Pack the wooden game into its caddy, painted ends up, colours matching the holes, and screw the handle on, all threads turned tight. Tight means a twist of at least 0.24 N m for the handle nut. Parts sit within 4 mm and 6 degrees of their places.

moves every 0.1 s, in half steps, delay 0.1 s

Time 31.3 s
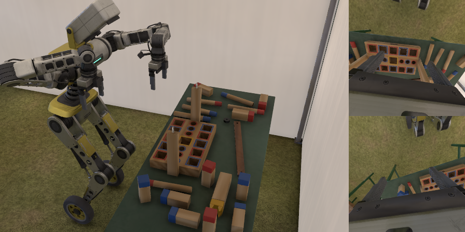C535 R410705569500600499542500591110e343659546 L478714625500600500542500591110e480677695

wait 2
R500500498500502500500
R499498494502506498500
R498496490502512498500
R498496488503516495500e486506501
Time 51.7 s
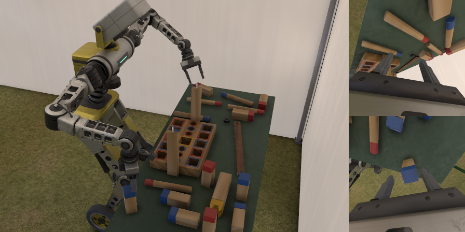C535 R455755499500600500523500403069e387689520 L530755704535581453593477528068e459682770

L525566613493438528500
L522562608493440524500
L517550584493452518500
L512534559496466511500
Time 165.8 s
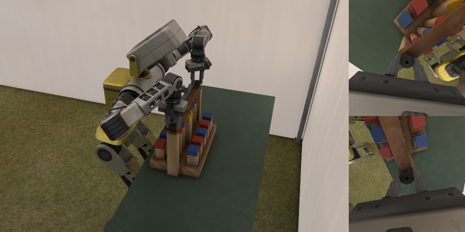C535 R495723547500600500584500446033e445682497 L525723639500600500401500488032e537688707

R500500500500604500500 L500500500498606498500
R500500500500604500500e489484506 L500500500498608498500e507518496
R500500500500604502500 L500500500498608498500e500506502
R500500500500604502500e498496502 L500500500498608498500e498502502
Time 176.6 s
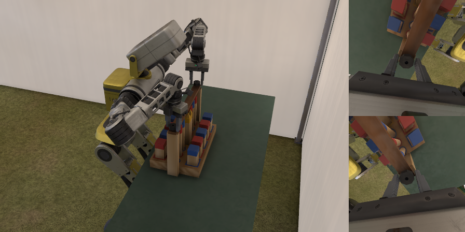C535 R495723547500600500591500458042e450688495 L525723639499600499400499494041e528675711

R500500500502386500500e504508497 L500500500500384500500
R500500500500386500500 L500500500500386500500
R500500500500386500500 L500500500500386500500e476474503
R500500500500384500500 L500500500500386502500
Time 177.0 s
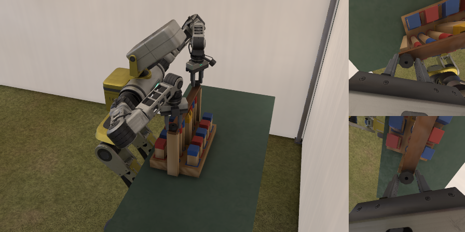C535 R495723547500600500595500533042e451690494 L525723639500600499432499426041e525672711

R500500500500384498500e506508499 L500498500500386500500
R500500500500386500500 L502500500500386500500
R500500500500386500500 L500500500500386502500e488488500
R500502500500390500500 L500500500500390502500e500500500
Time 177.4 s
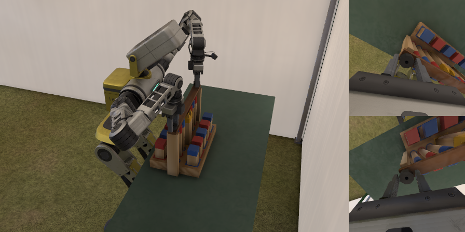C535 R495723547500600500535500594042e453692494 L525723639500600499513499401041e520666711

R500500500500412500500 L500500500500412500500
R500500500500438500500 L500500500500438500500
R500500500500464500500 L500500500500464500500
R500500500500484500479 L500500500500484500479
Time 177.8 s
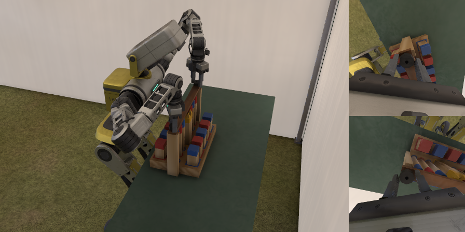C535 R495723547500600500477500597042e454695494 L525723639500600499567499426041e518665711

hold
hold
hold
R500500500500508500500 L500500500500508500500
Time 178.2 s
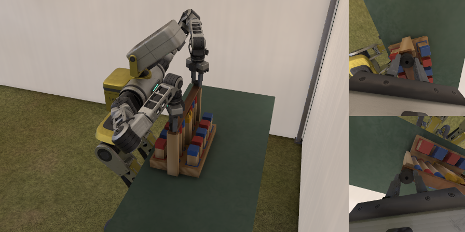C535 R495723547500600500473500596033e455695494 L525723639500600499570500428032e518665711

R500500500500546500500e492490502 L500500500500548500500
R500500500500588500500 L500500500500590500500
R500500500500608500500 L500500500500606498500
R500500500500610500500e490488502 L500500498500610498500
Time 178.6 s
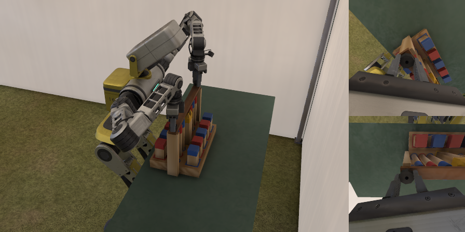C535 R495723547500600500518500598033e453693494 L525723639499600499530500405032e521668711

R500500500500610500500 L500500498500610498500
R500500502500610500500 L502500498500610498500e518520498
R500500502500612500500 L502500498498612498500
R500500502500612502500e495486503 L500500498498612498500
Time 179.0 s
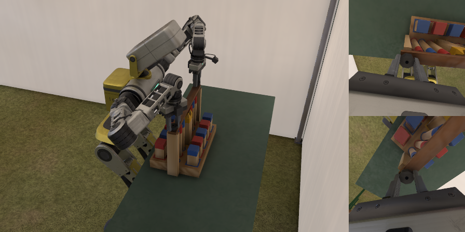C535 R495723547500600500590500543033e451691494 L525723639499600500440499420032e527674711

R500500502500610502500 L500500498498610498500
R500500502500610500500 L500500498498610498500e514518497
R502500502500610500500 L500500498498612498500
R502500502500610502500e493486504 L499500496498612498500
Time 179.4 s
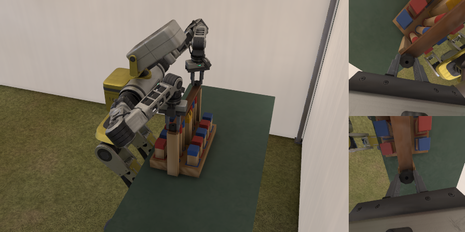C535 R495723547500600500596500471033e450689494 L525723639499600500402499481032e530678710

R502500502500612500500 L499500496496610499500
R502500502500612500500 L499500496496610499500e512520498
R504500501500610500500 L499500496496612499500
R504500501500610500500 L499500496498612498500
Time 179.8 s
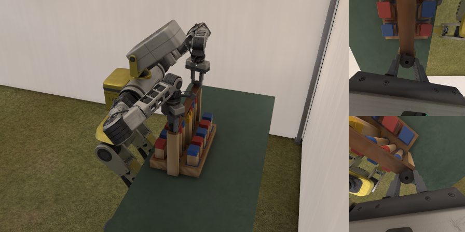C535 R495723547500600500541500409033e448687495 L525723639500600500421499561032e533682709

R504500501500610500500e493486505 L500500498498610498500e513518495
R504500501500610500500 L500500498496610499500
R504500499500612500500 L498500498496612499500
R504500499500612500500e491488506 L498500498498612500500e513518493
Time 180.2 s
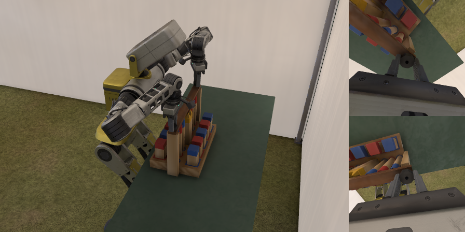C535 R495723547500600500460500408033e447684496 L525723639500600500493500600032e537687708

R504500499500610500500 L498500498498612500500
R504500499500610500500 L498500498498612500500e504510501
R504500499500612500500 L498500498498610500500e500504502
R504500497500612500500 L498500498498610500500
